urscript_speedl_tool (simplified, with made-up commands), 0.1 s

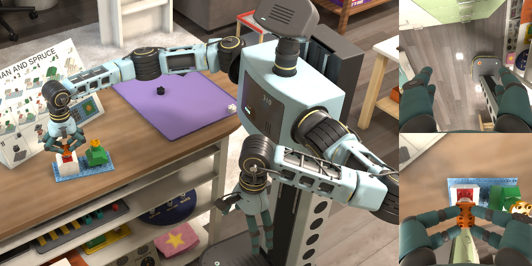R -388 1137 1293, 1 100 0, 94 -1 35, 14, tips 18 -15 109, 19 16 109, -19 15 109, -19 -15 109. L 142 945 825, 0 100 0, -48 0 88, 112, tips 19 66 131, 19 -66 131, -19 -66 131, -19 66 131. Base. Camera 1231, 2 63 78, 100 -3 0

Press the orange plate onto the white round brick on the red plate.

right: speedl(in_tool([-0.003, 0.002, 0.031, 0.00, 0.00, 0.00]), a=5)
right: rq_move(255)
right: set_thumb([0.000, 0.000, 0.000])
right: set_index([0.000, 0.000, 0.000])
right: set_middle([0.000, 0.000, 0.000])
right: set_ring([0.000, 0.000, 0.000])
left: speedl(in_tool([-0.004, -0.006, 0.000, 0.00, 0.00, 0.00]), a=5)
left: rq_move(0)
left: set_thumb([0.000, 0.000, 0.000])
left: set_index([0.000, 0.000, 0.000])
left: set_middle([0.000, 0.000, 0.000])
left: set_ring([0.000, 0.000, 0.000])
set_base([0.000, 0.000, 0.00])
